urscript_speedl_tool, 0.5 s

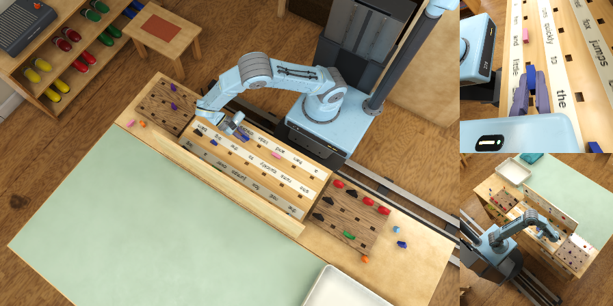R -24 1292 580, 74 46 -49, -55 0 -83, 11. Base. Camera 1342, -6 93 37, 100 6 0

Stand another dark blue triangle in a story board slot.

speedl(in_tool([-0.004, 0.006, 0.030, 0.00, 0.07, 0.02]), a=5)
rq_move(255)
set_base([0.000, 0.000, 0.000])
